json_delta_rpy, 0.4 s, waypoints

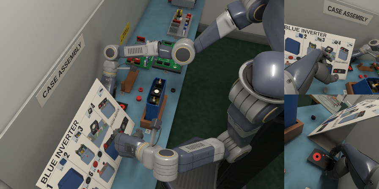R 568 26 43, 0 1 -100, 0 100 1, 63, tips 15 8 125, 23 86 126, 6 86 125, -10 40 66, -22 39 59. L 406 234 211, 20 -74 -65, -96 -27 0, 32, tips 15 -14 124, 15 -79 126, 6 -44 74, -10 -40 66, -22 -39 60. Base. Camera 253 622 950, 16 -59 -79, -96 -29 2

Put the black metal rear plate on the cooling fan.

{"right": {"position": {"x": 0.1, "y": 0.2, "z": -16.2}, "rotation": {"roll": 0.3, "pitch": -0.2, "yaw": 0.0}, "grip": 0.59, "thumb": {"thumb_x": 0.5, "thumb_y": 2.5, "thumb_z": 0.0}, "index": {"index_x": 0.0, "index_y": -1.4, "index_z": 0.0}, "middle": {"middle_x": 0.0, "middle_y": -2.0, "middle_z": 0.0}, "ring": {"ring_x": -0.1, "ring_y": 0.3, "ring_z": -0.3}, "little": {"little_x": 0.0, "little_y": -0.1, "little_z": 0.4}}, "left": {"position": {"x": -0.3, "y": 0.0, "z": 0.0}, "grip": 0.34, "thumb": {"thumb_x": 0.1, "thumb_y": 0.2, "thumb_z": 0.0}, "index": {"index_x": 0.0, "index_y": -0.1, "index_z": 0.0}, "middle": {"middle_x": -0.2, "middle_y": 0.8, "middle_z": -0.6}, "ring": {"ring_x": -0.3, "ring_y": -0.3, "ring_z": -0.1}, "little": {"little_x": 0.1, "little_y": -0.3, "little_z": -0.3}}, "base": {"forward": 0.1, "left": -0.1, "turn_left": 0.0}}
